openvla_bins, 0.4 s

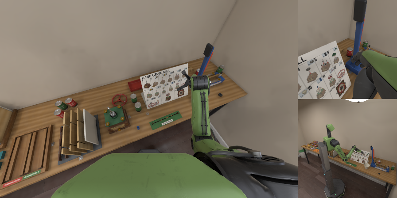R 242 -103 673, -29 21 94, 74 -57 35, 96, tips 15 -29 113, 21 122 114, 4 123 115, -13 124 111. Base. Head 0 58. Camera 803, 0 -53 -85

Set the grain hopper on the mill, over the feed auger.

127 127 128 128 128 128 255 128 128 128 128 128 128 128 128 128 128 128 128 137 128 117 128 128
